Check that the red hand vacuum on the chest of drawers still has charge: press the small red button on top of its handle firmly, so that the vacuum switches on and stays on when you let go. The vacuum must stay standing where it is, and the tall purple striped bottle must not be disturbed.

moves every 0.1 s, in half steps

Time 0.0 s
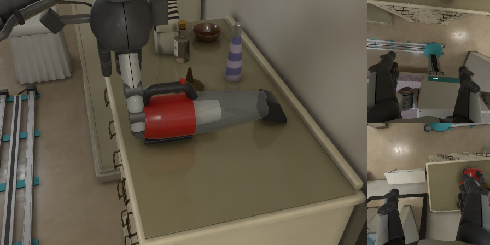C540 R480583370500600500474500596126t500425645i523574647m500574647r477574647e428545308 L407570449500600500527500404126t500576645i523426647m500426647r477426647e352531509

hold
Rt500507503i500496502m500496502r500496502
Rt500532510i500481507m500481507r500481507
Rt500566508i500458510m500458510r500458510
Rt500591493i500447507m500447507r500447507
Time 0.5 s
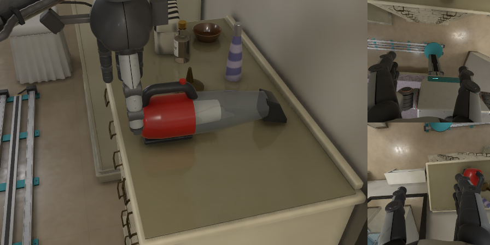C540 R480583370500600500474500596088t500450654i523556653m500556653r477556653e428545308 L407570449500600500527500404126t500576645i523426647m500426647r477426647e352531509

Rt500590475i500452502m500452502r500452502
Ri500471499m500471499r500471499
Rt500529484i500491499m500491499r500491499
Rt500512493i500498499m500490499r500498499
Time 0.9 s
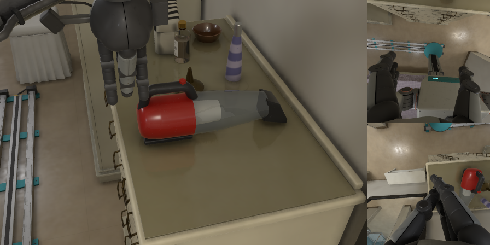C540 R480583370500600500473500596000t500519644i523512656m500530658r477512656e428545308 L407570449500600500527500404126t500576645i523426647m500426647r477426647e352531509

Rt500506494i500491491m500478490r500491491
Rt500491500i500494475m500476473r500494475
Rt500484500i500501458m500483456r500501458
Rt500483500i500506465m500484459r500506465
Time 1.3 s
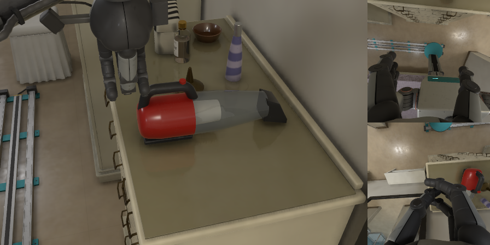C540 R480583370500600500474500596000t500517640i523501630m500528644r477501630e428545308 L407570449500600500527500404126t500576645i523426647m500426647r477426647e352531509

Rt500483504i500509481m500485469r500509481
Rt500490501m500498488
Ri500504497m500502497r500504497
Rt500497499i500502497m500500496r500502497
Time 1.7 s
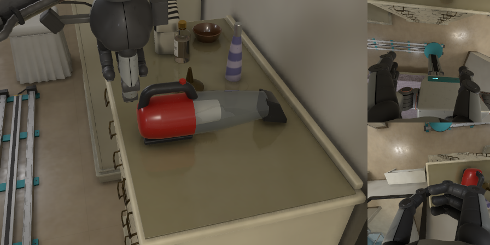C540 R480583370500600500474500596000t500501644i523510611m500513613r477510611e428545308 L407570449500600500527500404126t500576645i523426647m500426647r477426647e352531509

R504504516501494497500t500499500
R509510538500488496500t500500501m500499497
R515518565501480493500
R520526589502470488500m500499499
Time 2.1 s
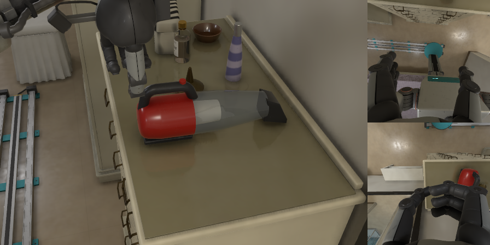C540 R482585378503600501465500594000t500499644i523511608m500512609r477511608e430546314 L407570449500600500527500404126t500576645i523426647m500426647r477426647e352531509

R523530601503466486500t500501501
R523532601503466486500
R522532599503466486500m500499500
R523534596505466485500
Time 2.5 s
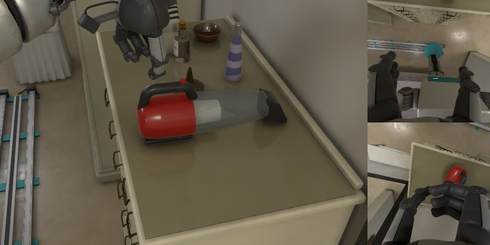C540 R487592400512599504442504581000t500500645i523511608m500512608r477511608e435549329 L407570449500600500527500404126t500576645i523426647m500426647r477426647e352531509

R523536594505466485500
R523538594503464486500
R523540596503464486500
R523544596505466485500
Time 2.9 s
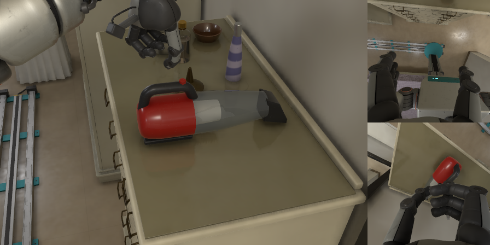C540 R492601421520597511423508563000t500500645i523511608m500511608r477511608e438556345 L407570449500600500527500404126t500576645i523426647m500426647r477426647e352531509

R523546594505466485500
R522546592505466485500
R518542579504470488500
R515534559503478490500
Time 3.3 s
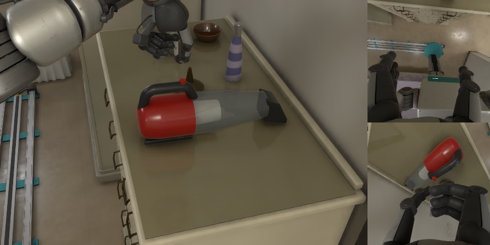C540 R497611441525595519411515542000t500500645i523511608m500511608r477511608e439566360 L407570449500600500527500404126t500576645i523426647m500426647r477426647e352531509

R510520535501486493500
R504508511
hold
R499500498
